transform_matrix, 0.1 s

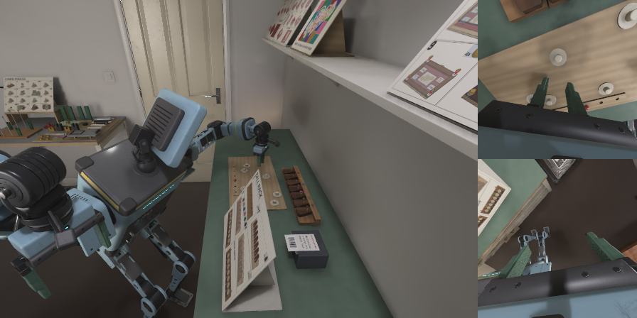R 376 -381 385, 0 0 -100, 0 -100 0, 110. L 364 573 100, -1 2 -100, -2 -100 -2, 34. Base. Camera 794 -489 793, -41 76 -51, 88 47 0
right matrix: 1.000 0.001 0.001 0.376 0.001 -1.000 0.000 -0.381 0.001 0.000 -1.000 0.385; gripper: 0.110
left matrix: 1.000 -0.016 -0.008 0.364 -0.016 -1.000 0.018 0.573 -0.008 -0.018 -1.000 0.100; gripper: 0.034
base: 0.000 0.000 0.000

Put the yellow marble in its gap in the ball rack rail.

left matrix: 1.000 -0.017 -0.013 0.302 -0.016 -1.000 0.011 0.575 -0.013 -0.011 -1.000 0.099
